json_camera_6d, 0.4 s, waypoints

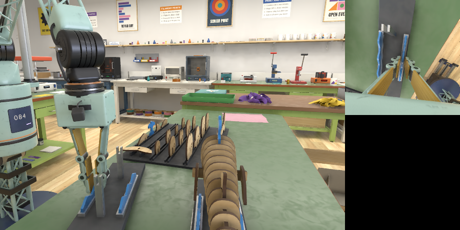R -204 178 612, 2 97 23, -100 1 4, 16. Camera 363, 0 -98 -22
{"arm": {"position": [-0.204, 0.178, 0.612], "rotation": [-0.035, 0.228, -0.973, -0.999, 0.015, 0.040], "gripper": 0.016}}

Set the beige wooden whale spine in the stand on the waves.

{"arm": {"position": [-0.200, 0.122, 0.606], "rotation": [-0.036, 0.230, -0.973, -0.999, 0.014, 0.040], "gripper": 0.016}}
